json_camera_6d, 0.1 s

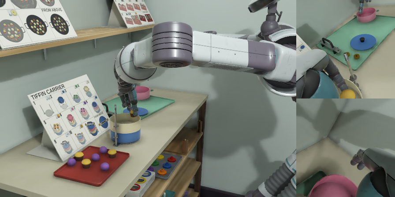R -66 -93 2145, 2 93 36, 26 -35 90, 119, tips 22 -37 138, 30 151 138, 6 152 139. L -73 60 1514, 26 91 33, 48 18 -86, 13, tips 22 -34 152, 23 -79 154, 9 -55 79. Base. Camera 635, 1 -96 -29
{"right": {"position": [-0.066, -0.093, 2.145], "rotation": [-0.965, -0.080, 0.250, 0.262, -0.352, 0.899], "gripper": 0.119, "thumb": [0.022, -0.037, 0.138], "index": [0.030, 0.151, 0.138], "middle": [0.006, 0.152, 0.139]}, "left": {"position": [-0.073, 0.060, 1.514], "rotation": [0.838, -0.382, 0.390, 0.481, 0.179, -0.858], "gripper": 0.013, "thumb": [0.022, -0.034, 0.152], "index": [0.023, -0.079, 0.154], "middle": [0.009, -0.055, 0.079]}, "base": [0.000, 0.000, 0.000]}

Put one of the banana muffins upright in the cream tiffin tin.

{"right": {"position": [-0.066, -0.093, 2.144], "rotation": [-0.965, -0.080, 0.250, 0.262, -0.352, 0.899], "gripper": 0.119, "thumb": [0.022, -0.037, 0.138], "index": [0.030, 0.151, 0.138], "middle": [0.006, 0.152, 0.139]}, "left": {"position": [-0.074, 0.080, 1.521], "rotation": [0.838, -0.382, 0.390, 0.481, 0.179, -0.858], "gripper": 0.000, "thumb": [0.022, -0.041, 0.151], "index": [0.024, -0.073, 0.152], "middle": [0.009, -0.055, 0.079]}, "base": [0.000, 0.000, 0.000]}
